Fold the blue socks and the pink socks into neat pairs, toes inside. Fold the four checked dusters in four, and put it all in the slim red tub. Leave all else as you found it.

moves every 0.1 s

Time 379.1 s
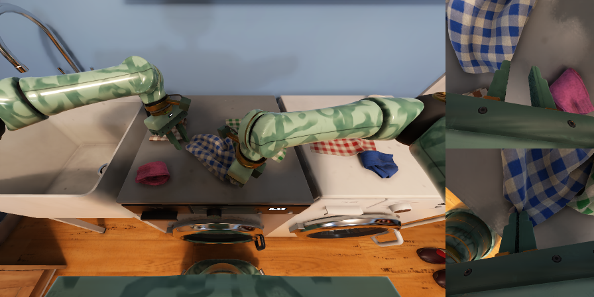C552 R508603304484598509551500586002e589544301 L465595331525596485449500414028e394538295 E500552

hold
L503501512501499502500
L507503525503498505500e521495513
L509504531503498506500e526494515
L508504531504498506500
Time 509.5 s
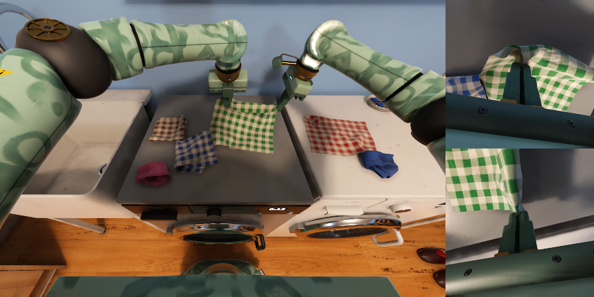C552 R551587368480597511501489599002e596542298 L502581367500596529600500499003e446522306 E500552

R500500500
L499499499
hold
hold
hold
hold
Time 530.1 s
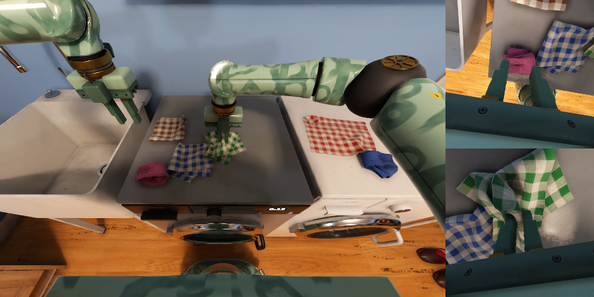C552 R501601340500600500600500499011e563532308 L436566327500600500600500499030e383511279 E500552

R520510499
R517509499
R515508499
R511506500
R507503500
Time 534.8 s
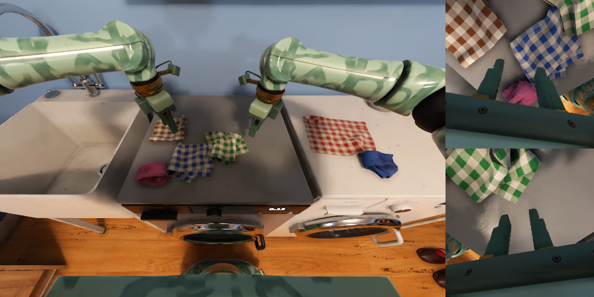C552 R525590339490600502551503586027e592535300 L457582338509600504564498423044e394524293 E500552

R499503501501482501500 L513508505502515498500
R499503501501482502503 L513509506502515499500
R499503502502482502500 L514509506502515499503
R500503502502481501500 L514509506501515498500
R499503501501481501500 L513508505501515498500
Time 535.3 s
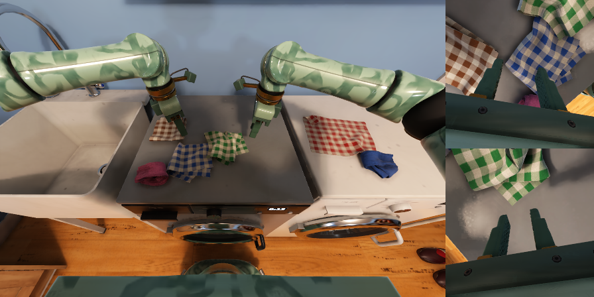C552 R524591340488599500518502598030e592540300 L465587341512599503540498408047e399530297 E500552

R498503501501482502500 L512509505502515499500
R499504501502482502500 L513509506502515499503
R499504501502482501500 L515510506502515499500
R498507501501484501500 L516511506502513499500
R493514502501491501500 L521518505501508499500
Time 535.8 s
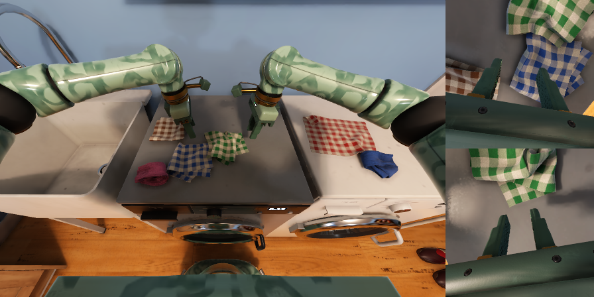C552 R523595341485599498487500599030e591544301 L473592345514599502515500401050e405536301 E500552

R489523502 L526524505
R487527501 L529527504
R488527501 L527526504
R492522500 L517522502
R498515500 L505516500
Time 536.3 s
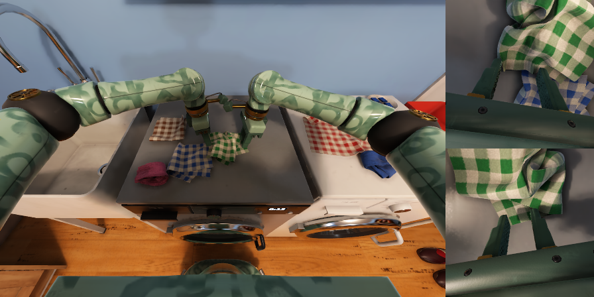C552 R518608342485599498486500599030e586552301 L484606347514599502514500401050e417544305 E500552

R500511500 L500512499
R500509499 L499510500
R500507499 L500508500
R500504500 L500505500
R500502500
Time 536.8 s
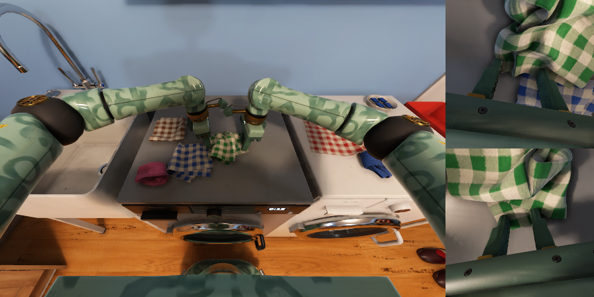C551 R518612342485599498486500599030e585555301 L484609347515599502514500401050e417547305 E500552

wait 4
R500503500
R500504500
hold
hold
R504504499
R509504497 L500503500
R515503496
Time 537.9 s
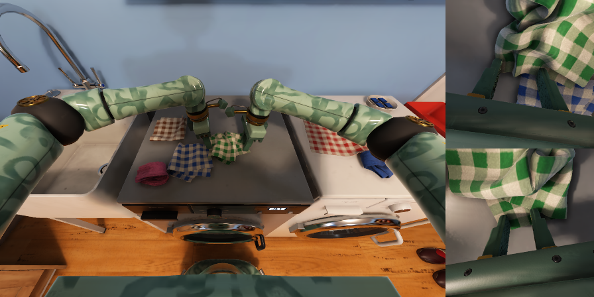C551 R520612342485599498486500599030e587555301 L484609347515599502514500401050e418547305 E500552

R519503495
R520503494
R520503494
R520502494
R520502494499501499500
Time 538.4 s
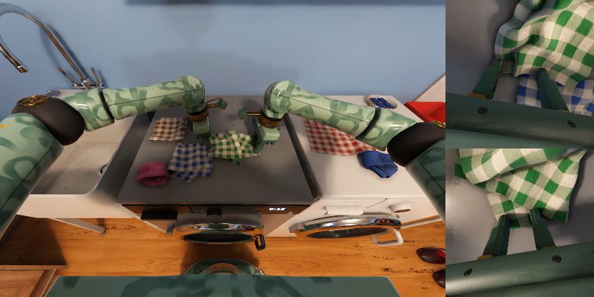C551 R530612339485599498487500599030e595555297 L484609347515599502514500401050e417547305 E500552

R519502494500504499500
R519502494500507500500
R519502494499508500500
R519502494499508500500
R516502494500507500500
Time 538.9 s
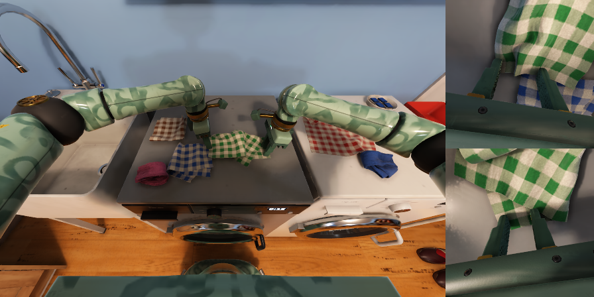C551 R539612336485599500499500600030e604554292 L484609347515599502514500401050e417547305 E500552

R514502495500506500500
R511502497500504499500
R508502498499503499500
hold
R502502499
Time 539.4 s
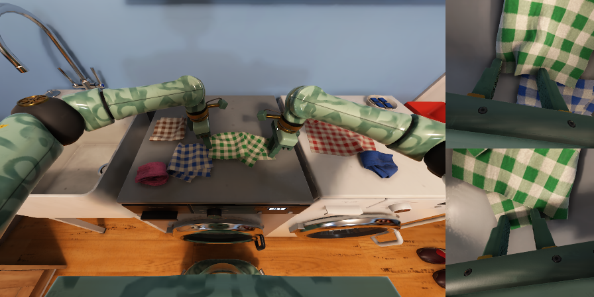C551 R543612335485599501504500600030e607554289 L484609347515599502514500401050e417547305 E500552

R501502499500500500500
hold
hold
R501493499
R500485499500501500496
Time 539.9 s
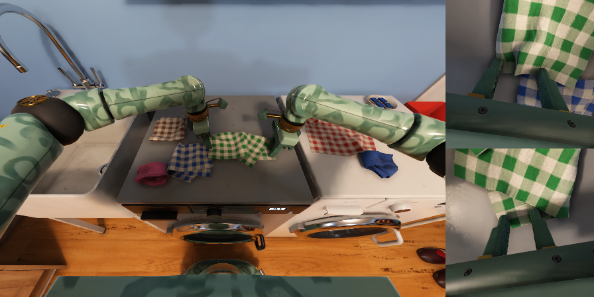C551 R543611334485599501504500600030e608553289 L484609347515599502514499401050e417547305 E500552

R494483496500505499500
R488487492499510497493
R483493489498515496500
R481498488498517496493
R480500487498518496500
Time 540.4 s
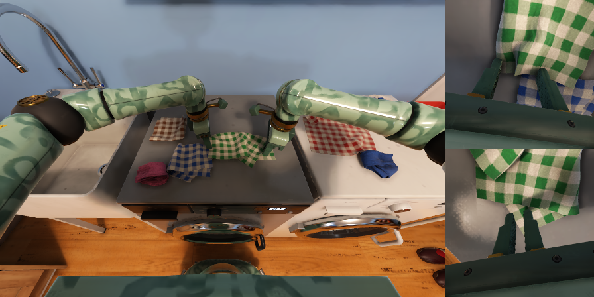C551 R537605330490599502524501597013e604548292 L484609347515599502514499401050e417547305 E500552

R479500487498518496495
R479500487498518496500
R480500488498517496494
R480500488498517496500
R482501488498516497500
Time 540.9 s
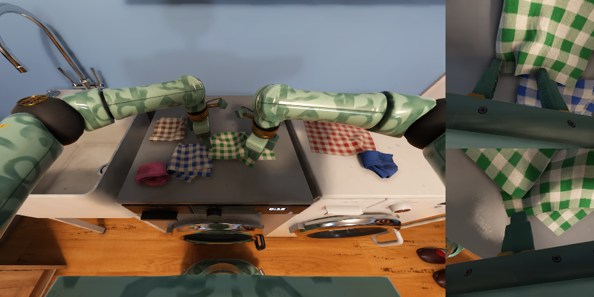C551 R525605323499600501557500582000e595544299 L484609347515599502514499401050e417547305 E500552

R489507493499510498500
R496513498
R500514500
R500511500
R500508500
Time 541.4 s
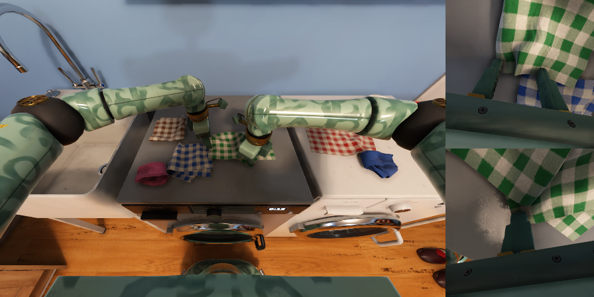C551 R523611322500600500561500579000e591546301 L484609347515599502514499401050e417547305 E500552

R500506500
hold
hold
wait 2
R504502500500497500500
R509502500500494500500
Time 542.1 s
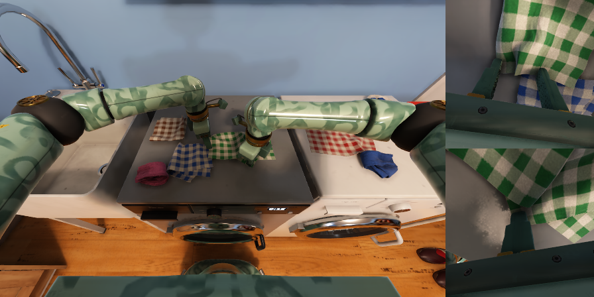C551 R523612322500600500561500579000e592547300 L484609347515599502514500401050e417547305 E500552

R513501501500490500500
R516501501500487500500e513508492
R517501501500486500500e514507491
R518501501500486500500
R518501502500486501500
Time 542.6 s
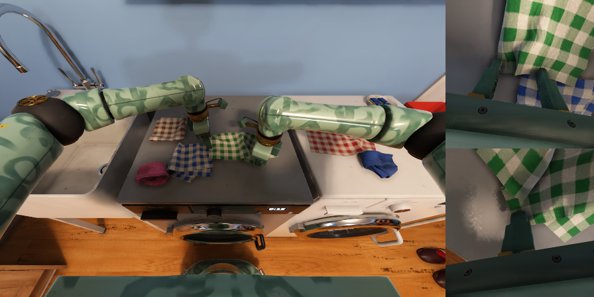C551 R531612323499600500541500591000e598549296 L484609347515599502514500401050e417547305 E500552

R517501503500486502500
R517501503501486502500
R517501504501486502500
R516500506501487503500
R515500508501489503500
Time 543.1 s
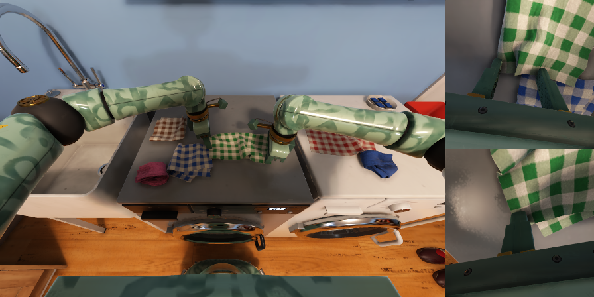C551 R539612325495600501517500599000e606551291 L484609347515599502514500401050e417547305 E500552

R512500509501491503500
R510500508500492503500
R508500506500494502500
R505500504500496501500
hold
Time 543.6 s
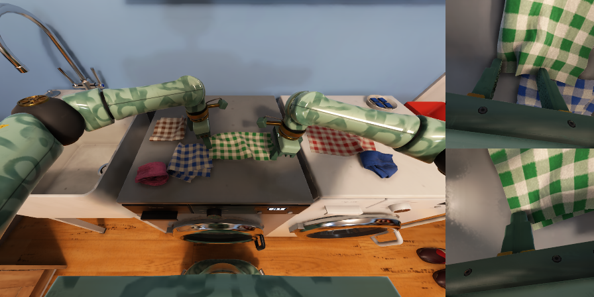C551 R544612328490600500504500600000e609552288 L484609347515599502514500401050e417547305 E500552

hold
hold
hold
R500501501
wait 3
R503501501
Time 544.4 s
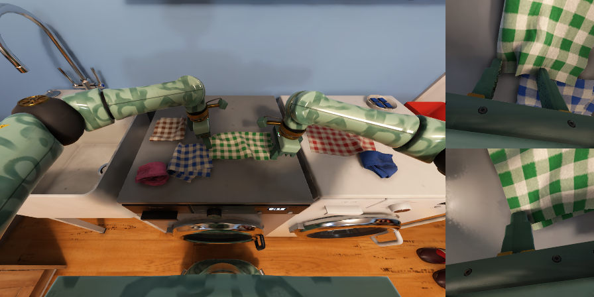C551 R544612328490600500504500600000e609552288 L484610347515599502514500401050e417547305 E500552

R506501502
R507502502
R507502502
R508502502
R507502502
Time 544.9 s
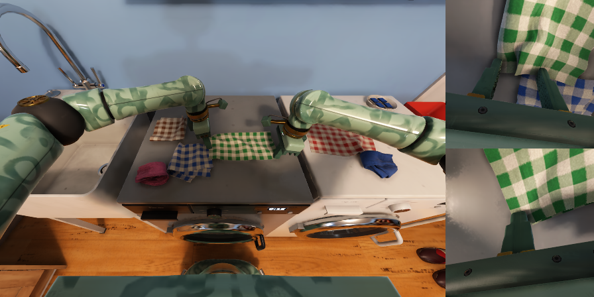C551 R548612330490600500504500600000e611552286 L484610347515599502514500401050e417547305 E500552

R504502501
hold
hold
hold
R501493500 L500495500
R501484500500501500510 L499487500500499500497
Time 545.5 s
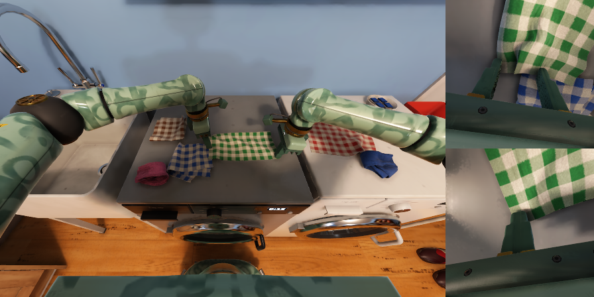C551 R548611330490600500504500600000e612551286 L484609347515599502514499401050e417547305 E500552

R498478501500504500507 L497480499500497500500
R494478501500508500500 L495479497500496501500
R491484503499513499500 L492484496500494501500
R490490505499516499511 L490489496499491502500
R488492506499518499500 L488491497499490502500
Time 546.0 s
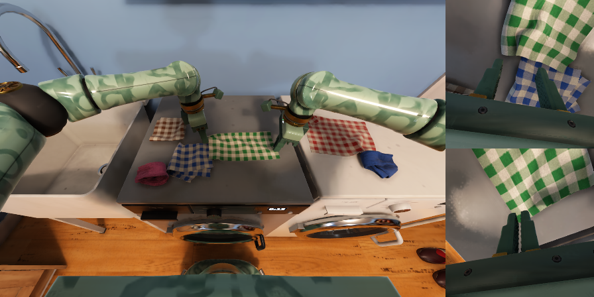C552 R545601332492600501525501597015e609546289 L480600345513599503525499403047e414540304 E500552

R488492505499518499516 L489491496499491502500
R488493505499518500500 L488491495499491501500
R489493505499518500506 L488491495499490501500
R489493505499518499500 L489491496499490502500
R488492505499517499506 L489491496498491502497
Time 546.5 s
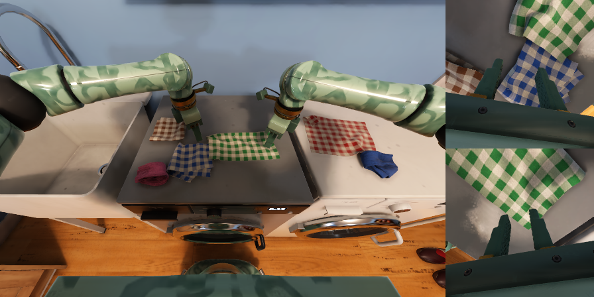C552 R539598335494600502556502583034e604541294 L474595343510599503542499409047e409536302 E500552

R488493505499517499500 L489491495498491502497
R488493505499518499506 L488491495499491502500
R488492505499518499500 L488491496499491502500
R489492505499517499506 L489491496499491501500
R489492505499517500500 L489491496499490501500
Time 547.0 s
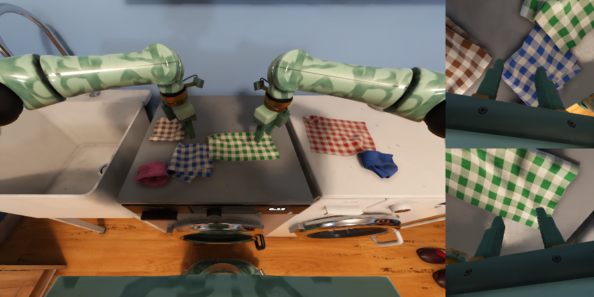C552 R532594338496600502579502561046e597536298 L468591341507600503557498418044e405531300 E500552

R488493505499518500506 L489491496499490502500
R488492506499518499500 L489491495499491502500
R489493505499518499506 L488491495498491502497
R489493505499518499500 L488491495498490502500
R489493505499517499506 L489491496499491502500
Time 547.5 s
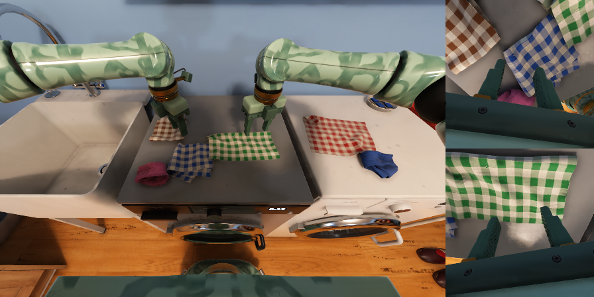C552 R526590341498600501595501531064e589531301 L462586339503600501571499430041e401526298 E500552

R488492505499517499500 L489491496499491502500
R488492505499518499504 L489491496499491501500
R490493505499516499500 L490492496499492501500
R492495503500513500500 L492493496499493501500
R494496502500509500500 L494495497499495501500
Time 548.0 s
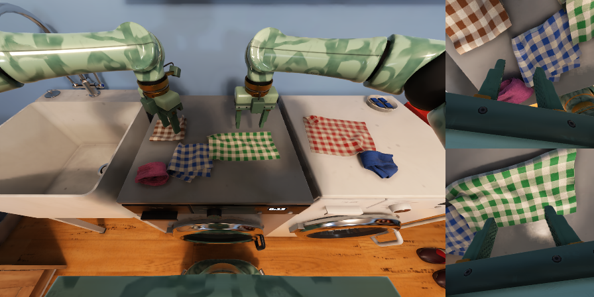C552 R521587344500600500600500503068e582526304 L457582337501600500581499441041e398522295 E500552

R496497501500506500500 L496497498500496501500
R498498501500503500500 L498498499500498501500
R499499500500501500503
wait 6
R500499499
hold
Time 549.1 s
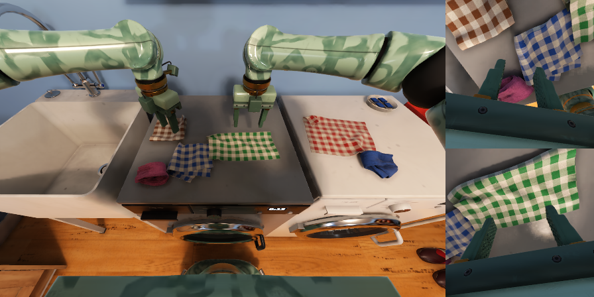C552 R520586344500600500600500499071e581525304 L456582337500600500582500443041e398521295 E500552

hold
hold
L503502495500496500500
L506505490500491500503
L509509486500486500500
L511511483500483500500
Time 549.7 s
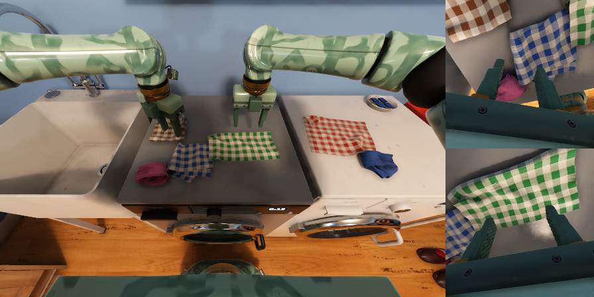C552 R520586344500600500600500499071e581525304 L458584334500600500588500453044e398520295 E500552

L512512481500482500500
L512512481500481500504
L512512481499481500500
L512511481499482500500e509493503
L513511481500482500500e508494503
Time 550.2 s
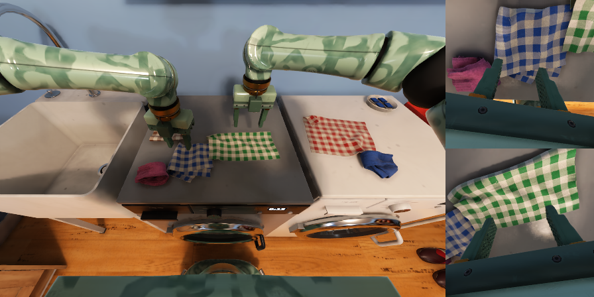C552 R520586344500600500600500499071e581525304 L465591324500600500599500485048e401518296 E500552

L513512481500481500505e509497504
L512512481499481500500
L512512482499481500500
L512513481500482500500
L512514482500483500500
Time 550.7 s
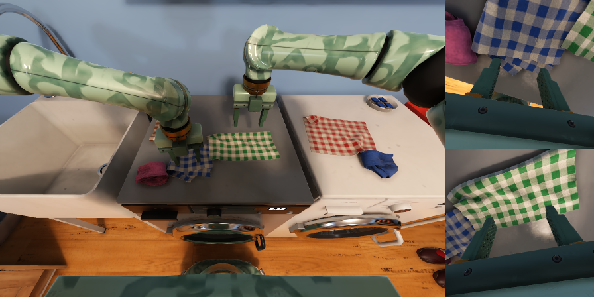C552 R520586344500600500600500499071e581525304 L471597315500600500599500517053e406517298 E500552

L511518486500489500500
L509522491500495500503
L506519494500498500500
L504513496
L502506498
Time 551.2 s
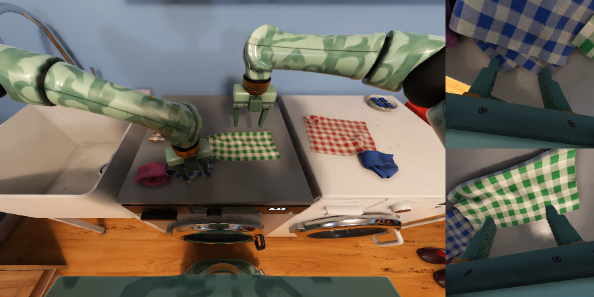C552 R520586344500600500600500499071e581525304 L476607310500600500595500531056e412521302 E500552

hold
hold
L500503499
L500507499
L500509500
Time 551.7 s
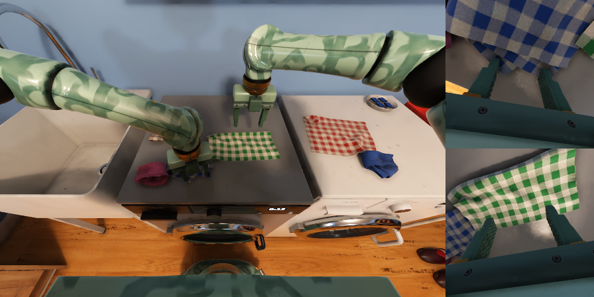C552 R520586344500600500600500499071e581525304 L476609310500600500595500531056e412522302 E500552

L501508500
L501505500500499500497
L500504500500499499508
L500504499500500499490
hold
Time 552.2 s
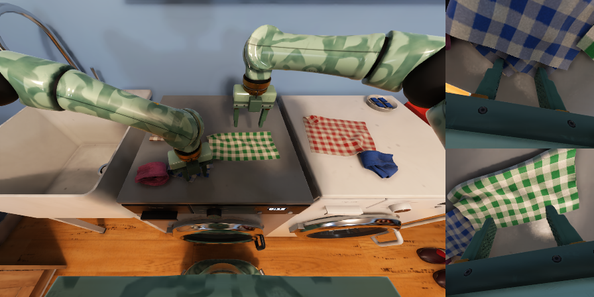C551 R520586344500600500600500499071e581525304 L476610310499600500595501531045e413523303 E500552

L501504499500500499510
hold
hold
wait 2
L502504499499498499491
L504504499499496499490
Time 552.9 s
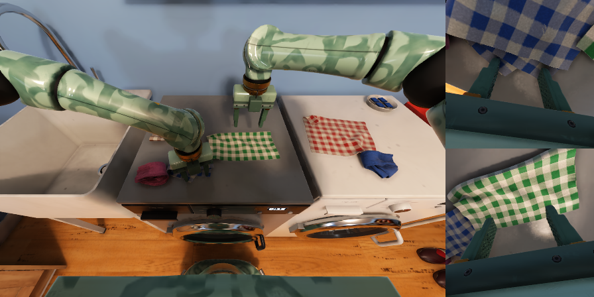C551 R520586344500600500600500499071e581525304 L476610310499600500595501532048e413523303 E500552

L505504499500495498493
L506504498500495498490
L506504498500495499500
L506504498500494499491
L506504498500495499500
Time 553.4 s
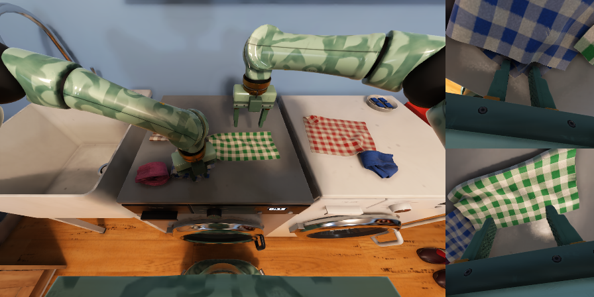C551 R520586344500600500600500499071e581525304 L479610310499600500591501541027e416522304 E500552

L505504499500495499494
L505504499499495499500
L506504499499495499493
L506504498500495499500
L505504498500495499500
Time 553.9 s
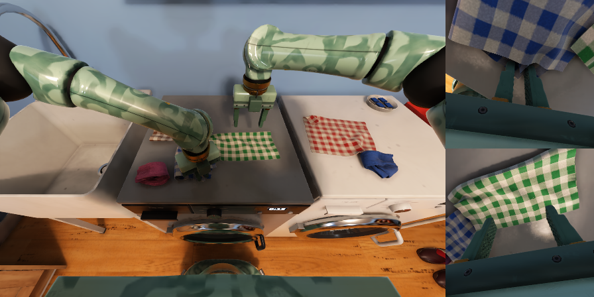C551 R520586344500600500600500499071e581525304 L481610309499600500587501549015e418521304 E500552

hold
L502504499
hold
hold
L501496499
L500487500500500499503
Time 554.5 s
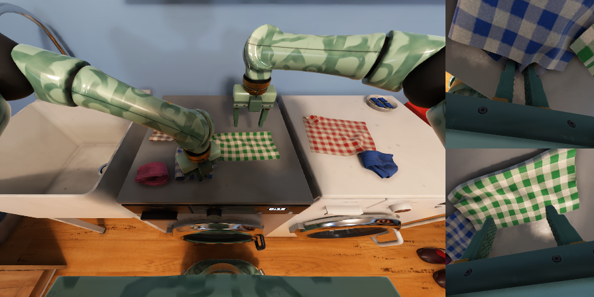C551 R520586344500600500600500499071e581525304 L482610309499600500586501551015e419521304 E500552

L496477503500502499500
L490473507500504500506
L483476513500508500500
L478481519500510500506
L476483521500511500500
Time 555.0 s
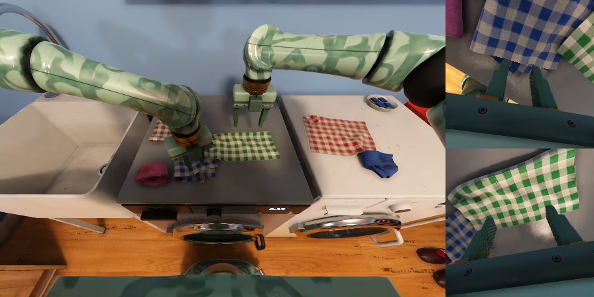C552 R520586344500600500600500499071e581524304 L475598314500600500591500542031e411515300 E500552

L476483520500511500506
L476482520500512500500
L476482520500512500506
L475483520501511500500
L476483520501511500506
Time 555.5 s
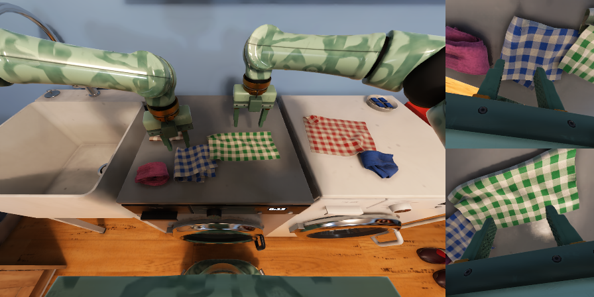C552 R520586344500600500600500499071e581525304 L463589325500600500598500522043e400515294 E500552

L476483521500511500500
L476483520500511501505
L479485517500510501500
L483487514501508500500
L487491511501506500500
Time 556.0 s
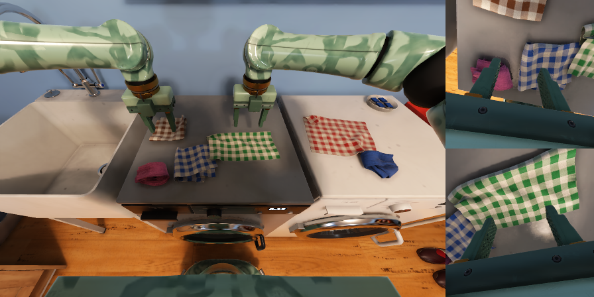C552 R520586344500600500600500499071e581525304 L451580335500600500600500503054e395515291 E500552

L491494507500504500500
L496497503500502500500
hold
hold
hold
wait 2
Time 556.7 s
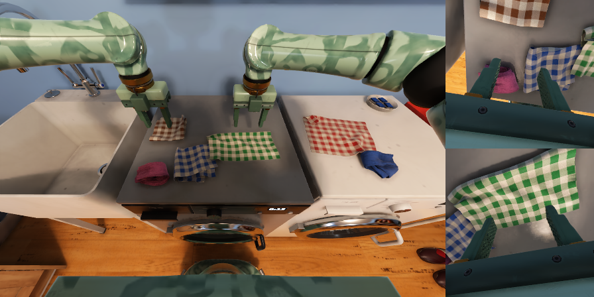C552 R520586344500600500600500499071e581525304 L449579337500600500600500499054e394515291 E500552

L501499500
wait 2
L500499499
hold
L502502496500501500500
L507506491500503500500
